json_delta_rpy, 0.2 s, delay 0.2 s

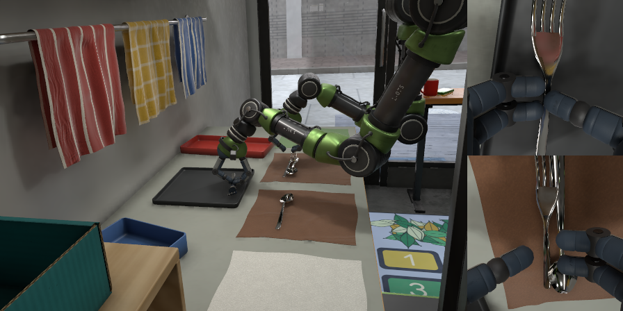R 443 -185 56, -1 0 -100, -100 2 1, 18, tips 0 -18 130, 12 17 131, -12 17 130. L 598 14 15, 4 7 -100, 98 17 5, 0, tips 0 8 128, 12 -9 130, -12 -8 130. Base. Camera 301 1139 515, 23 -91 -33, -97 -23 -6

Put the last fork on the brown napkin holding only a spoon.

{"left": {"position": {"x": -0.4, "y": 0.5, "z": 7.9}}}
